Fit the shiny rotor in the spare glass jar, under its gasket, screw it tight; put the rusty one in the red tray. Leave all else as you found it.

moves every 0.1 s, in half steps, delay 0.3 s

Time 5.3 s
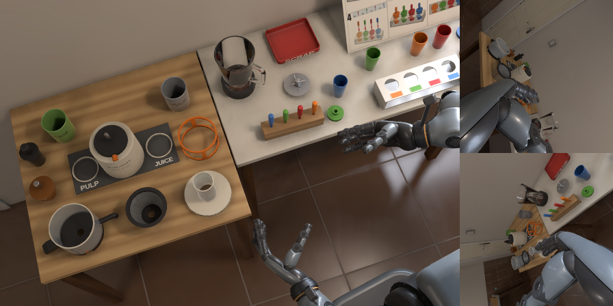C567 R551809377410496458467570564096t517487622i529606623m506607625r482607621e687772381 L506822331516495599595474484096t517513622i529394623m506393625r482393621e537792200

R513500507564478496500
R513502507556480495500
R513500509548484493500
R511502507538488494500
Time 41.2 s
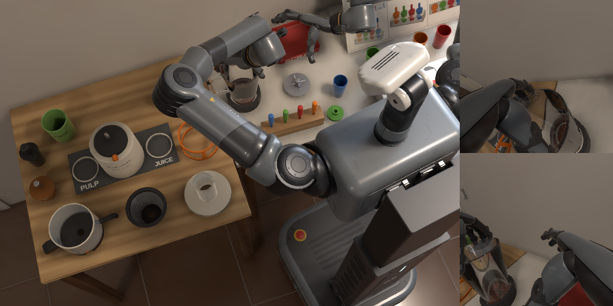C567 R520861481435564460440488579096t517463606i532630606m506631607r480630604e631779468 L481856459500600500587500451096t520520619i530387618m506388620r482397619e453758391

L500524498496420498500
L502522500498404498500
L502522500498398498500
L502522500498396498500
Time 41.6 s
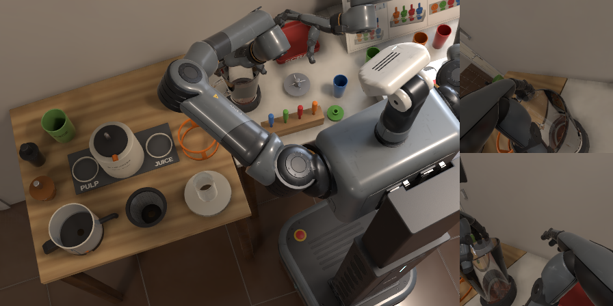C567 R520861481435564460440488579096t517463606i532630606m506631607r480630604e631779468 L481856459500600501598500479096t519520619i530387618m506388620r482397619e455761395

L502522500498396496500
L502522500500396496500
L502522502500396498500
L502522502500396498500
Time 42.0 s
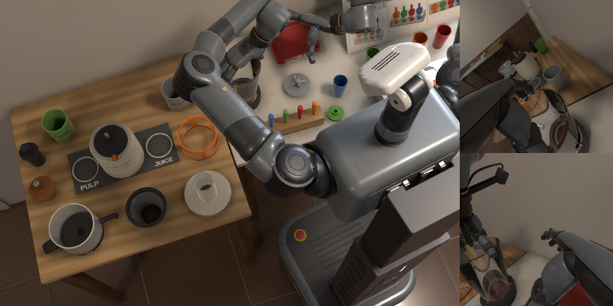C567 R520861481435564460440488579096t517463606i532630606m506631607r480630604e631779468 L481856459499600501586500551096t519520619i530387618m506388620r482397619e461769405

L502522502500396496500
L502522502500396496500
L500520502500396498500
L496520504500396498500e469528471
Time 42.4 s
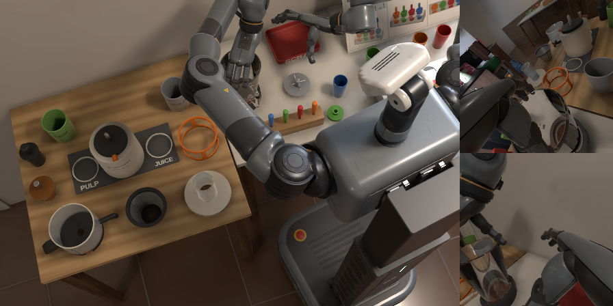C567 R519861481435564460440488579096t517463606i532630606m506631607r480630604e631779468 L481856459499600500526500597096t520520619i530386618m506388620r482397619e463779408

L492520503500396498500
L492520501500394498500
L492520501498396498500
L492520501498396498500
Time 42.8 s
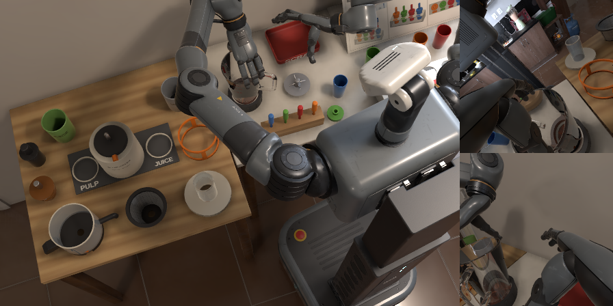C567 R520861481434564460440488579096t517463606i532630606m506631607r480630604e631779468 L482856460500600501452499588096t519520619i530386618m506388620r482397619e459785404

L490520501498394498500
L490520499498394498500
L490520499498394498500
L491520495500396496500
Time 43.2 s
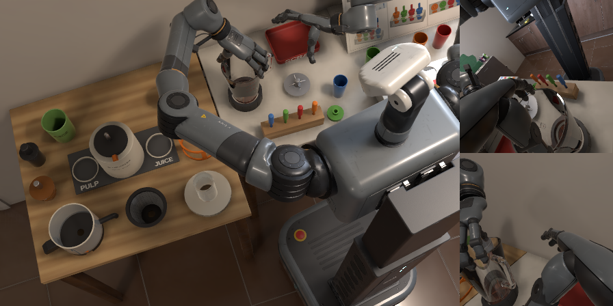C567 R520861481434564460440488579096t517463606i532630606m506631607r480630604e631779468 L482856460499600501405499530096t519520619i530387618m506388620r482397619e448787391

L491520495500396496500
L493520495500400496500
L497522494500410496500e496442464
L497522494500432496500e505438489
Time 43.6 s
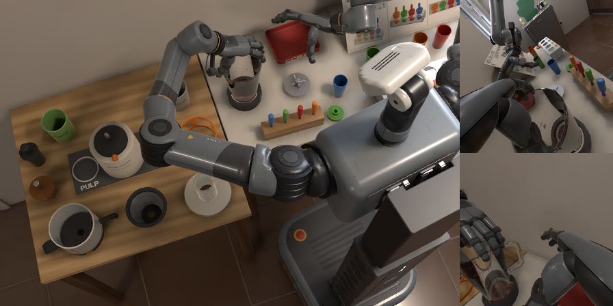C567 R520861481434564460440488579096t517463606i532630606m506631607r480630604e631779468 L481856460499600501411499455096t518520619i530387618m506388620r482397619e440784373

L497522494500454496500
L500522496500476496500
hold
hold
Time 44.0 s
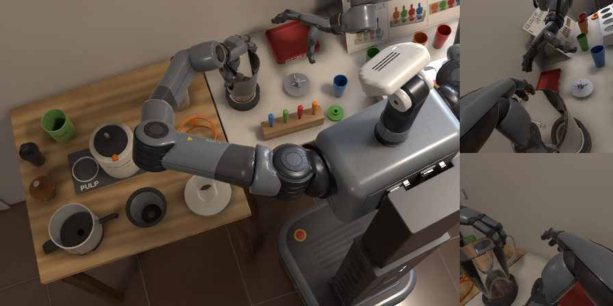C567 R520861481435564460440488579096t517463606i532630606m506631607r480630604e631779468 L480855460499600500450500413096t517520619i530387618m506388620r482397619e439772366

L500516496t502474508i499511504m500508502r501509501
L500510496t500492503i500504501m500503500r500503501
L500504496t500501500i500499500m500499500r500499500
L500498496t500501499i500498499m500498499
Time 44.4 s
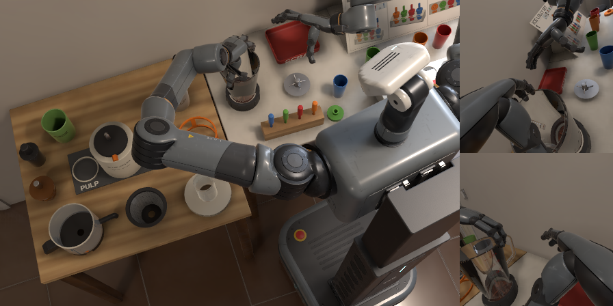C567 R519861481435564460440488579096t517463606i532630606m506631607r480630604e631779468 L480855460499600500456500410096t517520618i530387618m506388620r482397619e440768366

L500496496t500502498i500498498r500498500
L500494496i500499499m500499499
L502492498t500499500
L502488500t500498501m500500499
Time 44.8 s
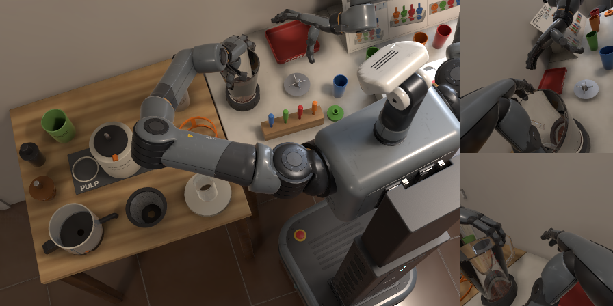C567 R519861482435564460440489579096t517463606i532630606m506631607r480630604e631779468 L480855459500600500456500410096t517522618i530385617m506386620r482395619e439768365

L505482506496502504500
L511478511491506507500t500499501
L522482524479510514500t500501501m500499500
L530488539470514519500t500504499i500498499m500494498r500497501
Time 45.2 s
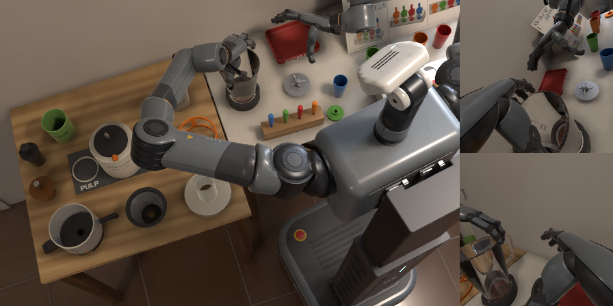C567 R519861482435564460440488579096t517463606i532630606m506631607r480630604e631779468 L480853459500600500456500410096t517522617i530384616m506385618r482394619e439768365

L537494547464516522500t500506497i500496498m500494497r499493499
L537498547464516522500t500507496m500495497r499489495
L528498535472512517500t500505497i500497498r499488493
L518498520481508512500i500498499r499491494
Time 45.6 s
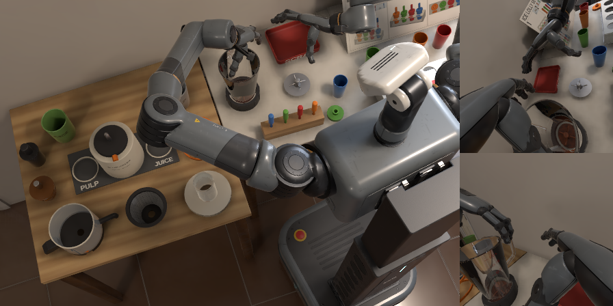C567 R519861481435564460440488579096t517463606i532630606m506631607r480630604e631779468 L485850465488598483450479416096t517522618i530383616m506382617r482392619e444764377

L509498507490504505500m500499500
hold
hold
hold
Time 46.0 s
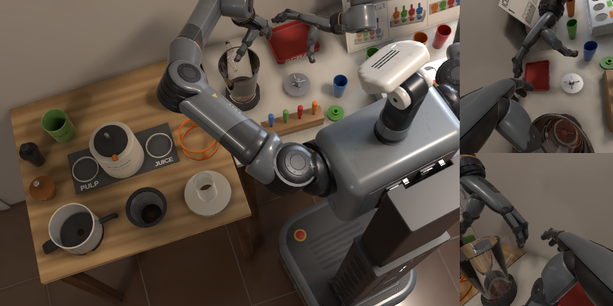C567 R520861482435564460440488579096t517463606i532630606m506631607r480630604e631779468 L490849471475591466447458426096t517528615i531379614m506379615r481379612e454763395

Li499506505m500505506r501505505
Lt501495503i499509505m500511505r501514506
Lt502485507i498515506m500515504r501515506
Lt502482507i498515505m500516503r501515505
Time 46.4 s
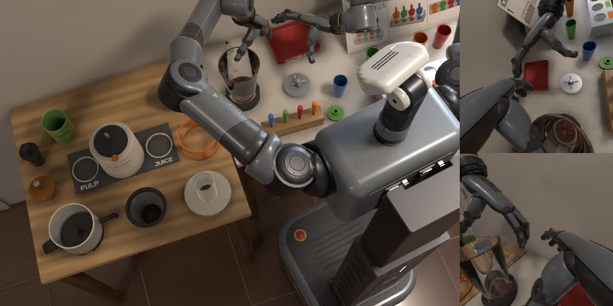C567 R519861482435564460440488579096t517463606i532630606m506631607r480630604e631779468 L490849471475591466447458427096t517528615i531379614m506378615r480378612e455763396

Lt502477507i498515504m500514503r501515503
Lt502483505i498515503m500512503r501515502
Lt501488503i498515502m500512502r501515501
Lt501491501i499514501m500512501r501515500
